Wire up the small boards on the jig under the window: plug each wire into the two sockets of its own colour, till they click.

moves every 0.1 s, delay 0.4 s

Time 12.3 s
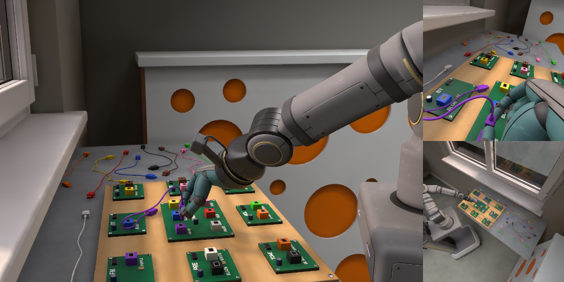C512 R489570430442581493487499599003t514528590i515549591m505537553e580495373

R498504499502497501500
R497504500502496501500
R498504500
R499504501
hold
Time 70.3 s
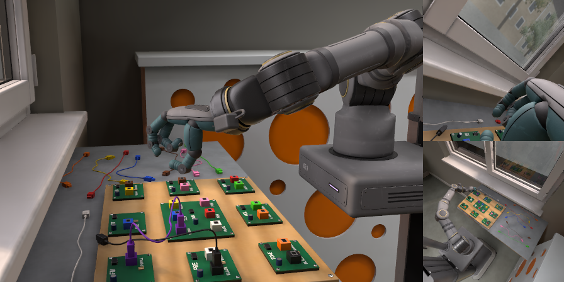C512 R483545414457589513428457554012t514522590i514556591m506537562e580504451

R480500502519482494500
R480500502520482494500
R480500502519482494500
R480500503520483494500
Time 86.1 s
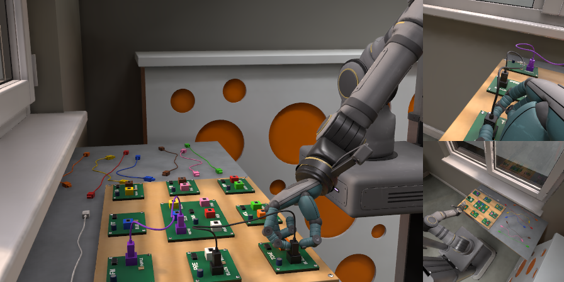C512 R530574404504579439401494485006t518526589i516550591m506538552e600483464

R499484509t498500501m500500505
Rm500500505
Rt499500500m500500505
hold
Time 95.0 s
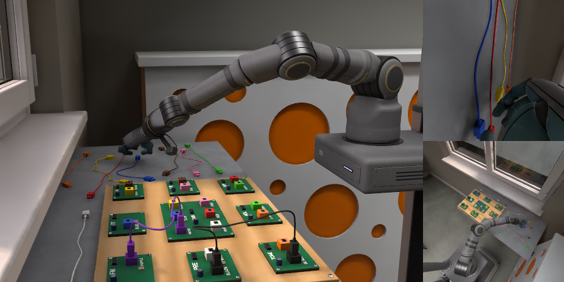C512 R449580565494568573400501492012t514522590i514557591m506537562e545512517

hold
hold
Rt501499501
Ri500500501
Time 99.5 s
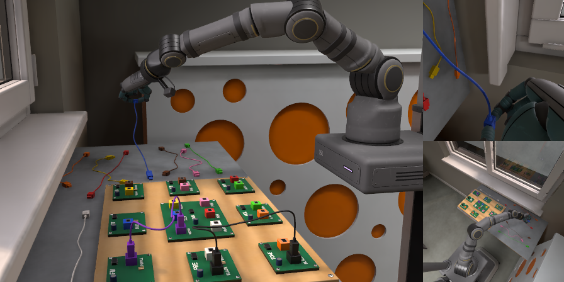C512 R448544568495568573400501493003t515527590i515549592m506538554e552491524

B501503500
B503512500
B506527500
B509542501
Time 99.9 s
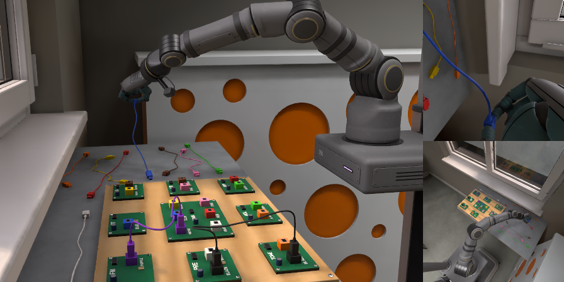C512 R448544568495568573400501493003t515527590i515549592m506538554e552491524

B511554501
B513561501
B513563500
B513560500
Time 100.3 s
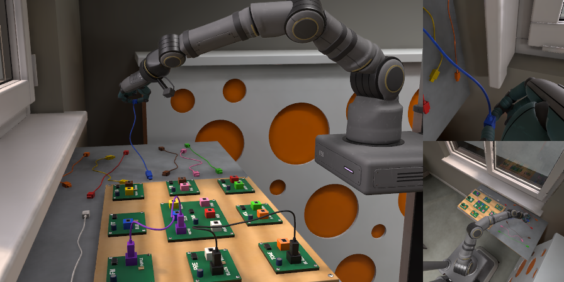C512 R448544565495569573400501493003t515527590i515549592m506538554e551491519

B511553501
B509543501
B506529500
B503513500
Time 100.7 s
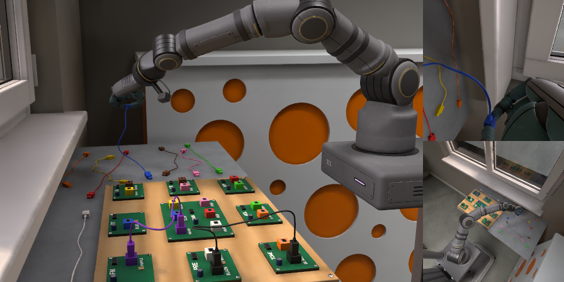C512 R448544540495568573400501493003t515527590i515549592m506538554e551491496

hold
hold
hold
hold
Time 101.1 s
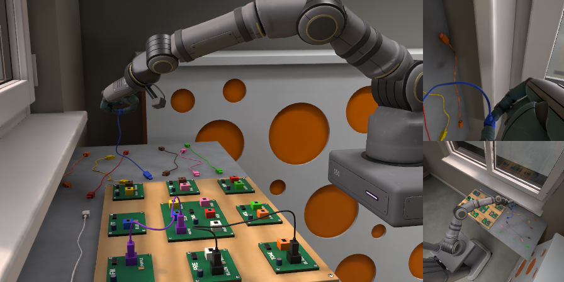C512 R447544521495568573400501493003t515527590i515549592m506538554e550491477

hold
hold
hold
hold
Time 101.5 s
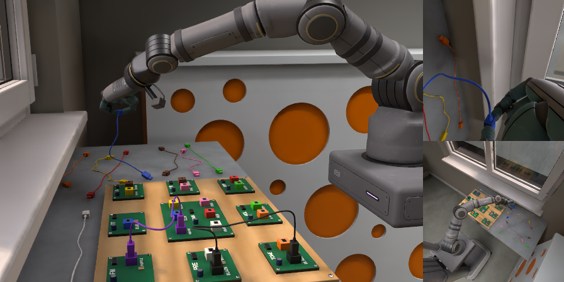C512 R447544521495568573400501493003t515527590i515549592m506538554e550491477

hold
hold
hold
hold
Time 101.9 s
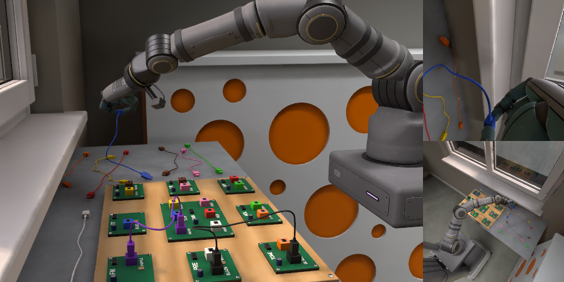C512 R447544521495568573400501493003t515527590i515549592m506538554e550491477

R502500493
R505500483
R509499468497502502500
R512499456494505505500
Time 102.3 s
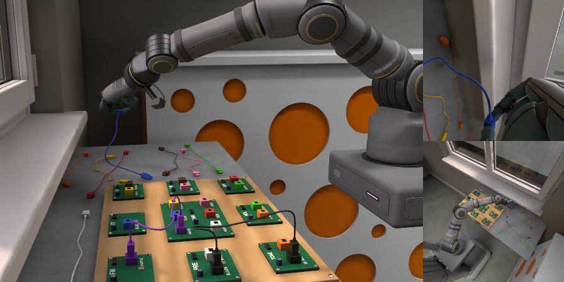C512 R447544521495568573400501493003t515527590i515549592m506538554e550491477

R513498450490508508500
R514498449487512510500
R514498450485513512500
R514498451483514513500
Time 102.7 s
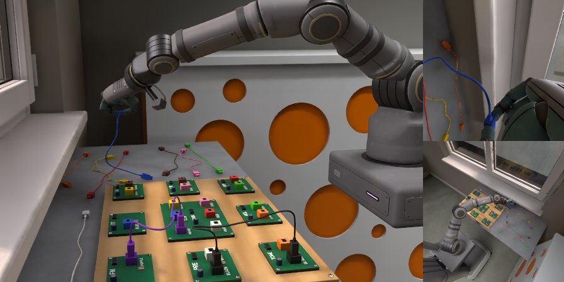C512 R448544517495569573400500493003t515527590i515549592m506538554e552491474

R514499451483514514500
R514498452483515514500
R514499452483515514500
R514499452483515513500
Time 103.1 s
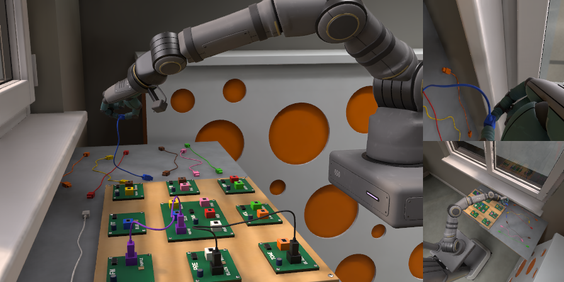C512 R452544502495576565400491503003t515527590i515549592m506538554e557491466

R514499452483514513500
R514499452482514513500
R514499452483514514500
R515499452483515514500
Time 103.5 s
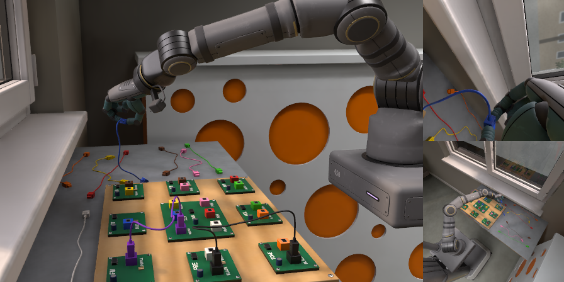C512 R456544487492585551405479521003t515527590i515549592m506538554e563491459

R515499451483515514500
R515499452483515513500
R514499452482514514500
R514500452483514514500
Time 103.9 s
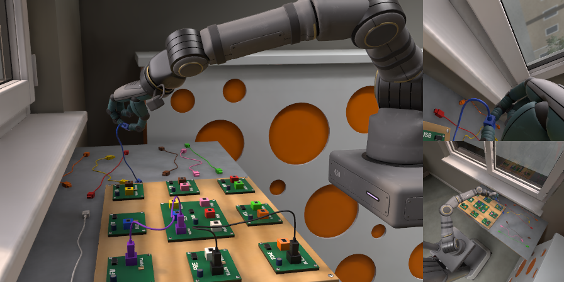C512 R460544472486592537412471539003t515527590i515549592m506538554e568493453

R515500452483514514500
R515500452483514513500
R515500452482514513500
R515500452482515513500
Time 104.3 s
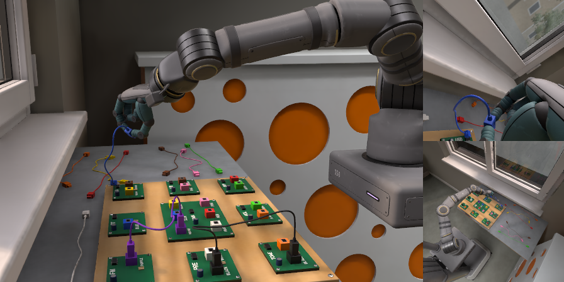C512 R465544456477595523424468557003t515527590i515549592m506538554e573496448

R516501452482515514500
R518503456483515514500
R524508471483514514500
R528512490483514513500
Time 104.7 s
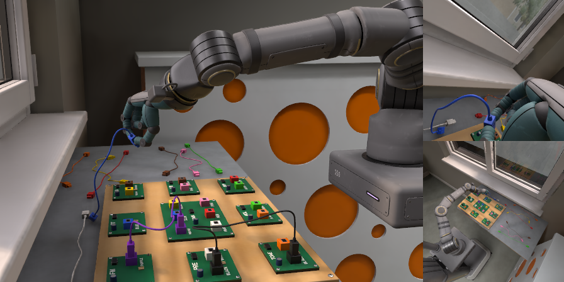C512 R469544441466593510438470573003t515527590i515549592m506538554e577500444

R529516513483514513500e542501488
R526518530483514513500
R522523540483515514500
R519528543483514513500
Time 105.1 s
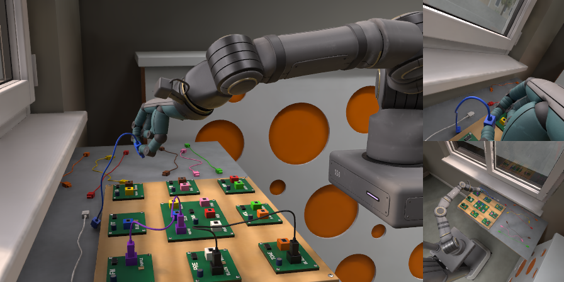C512 R474544427453588500455476586003t515527590i515549592m506538554e580505441

R516537539486512511500
R513544533490509508500
R509545523
R505540514
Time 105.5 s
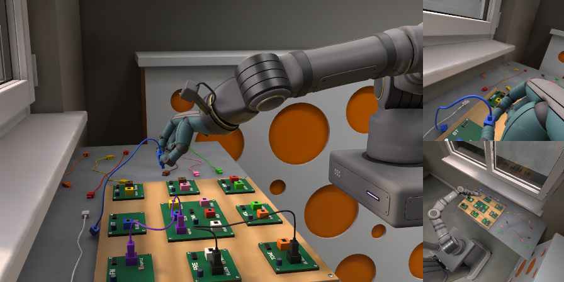C512 R481550432441580492470487595003t515527590i515549592m506538554e592505438

R502531507
R501524504
R500515502
hold
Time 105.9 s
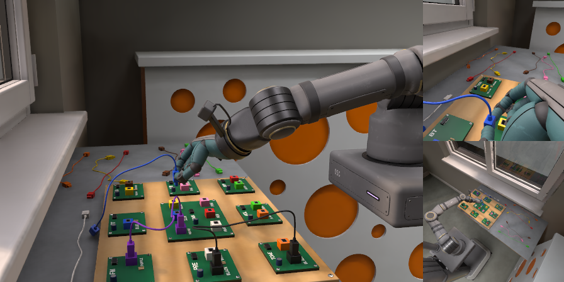C512 R485561442432573489481497598003t515527590i515549592m506538554e598510436

hold
hold
hold
hold
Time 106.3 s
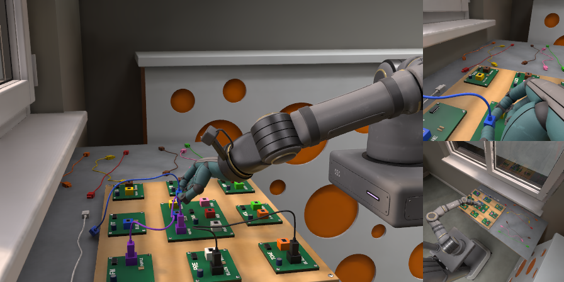C512 R486570444432572489482498598003t515527590i515549592m506538554e598514435

hold
R497501500502499501500
R495503499503498501500
R495504499504497501500
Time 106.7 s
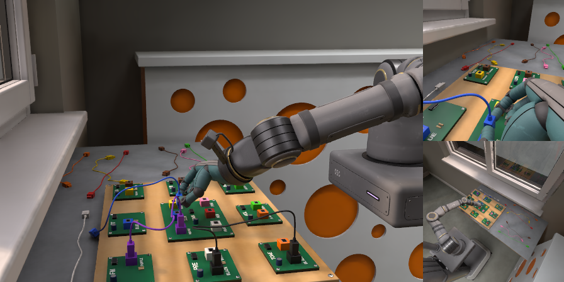C512 R486571444432572489482498598003t515527590i515549592m506538554e598514435

R497504500502498501500
R499504501
R500503501
hold
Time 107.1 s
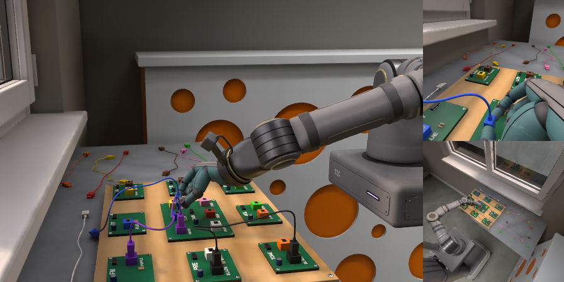C512 R485571444431572490481496598003t515527590i515549592m506538554e598515435

R499501501
Rt499504498
hold
hold
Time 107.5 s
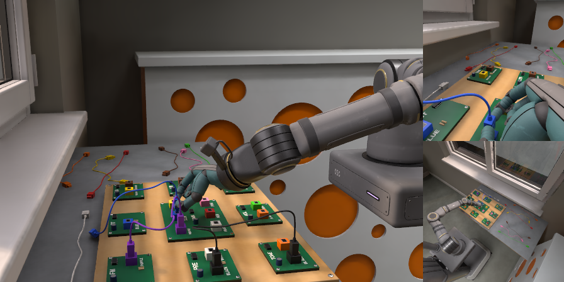C512 R485572443431572490480494598003t515527590i515549592m506538554e598517435

hold
Rt500505498i501495498
R500501501501500500500t501508496i502493496
R500502501502499500500t501509496i502492496
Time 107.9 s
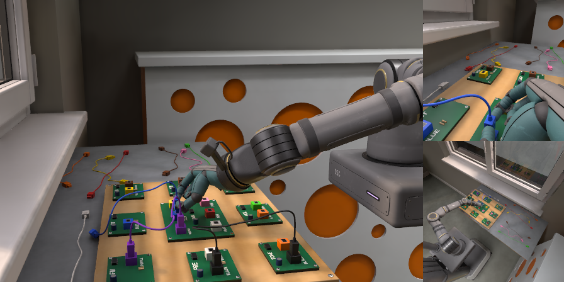C512 R485572443431572490480494598004t514527590i515549592m506538554e598517435

R499503501503497500500t501510496i501491495m500500499
R499504501504496500500
R499505501504495500500t501511496i501490495
R499507501504495501500t501513494i502488493
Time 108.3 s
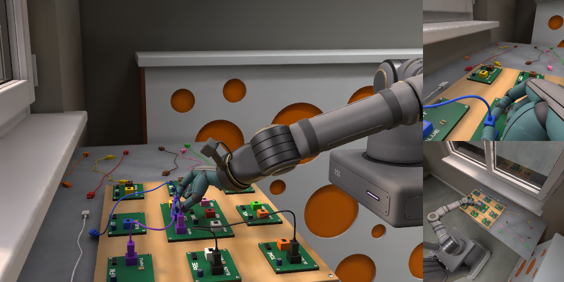C512 R485572443431572490480494598003t514527590i516549592m506538554e598517434

R499508501504496501500t501515492i502487492
R499508501t501517491i501485491
R499509501t501518490i501484489
R499510501t502520488i503482487
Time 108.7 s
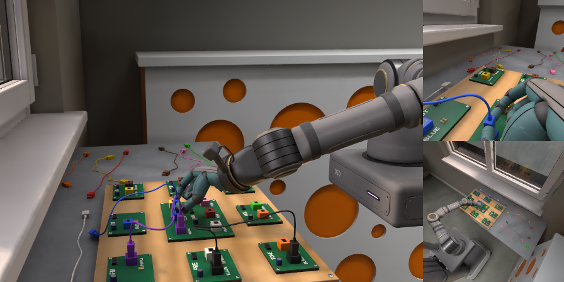C512 R485573443431572490476490597003t515527590i517548591m506538553e598518434

R499508501
R499508501t501520488
R499509501
R499510501500500499500
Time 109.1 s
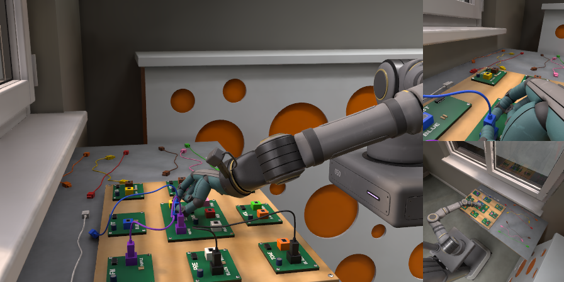C512 R485574443431571490474487596003t516527590i516548591m506538553e599520434

R499511501
hold
hold
hold
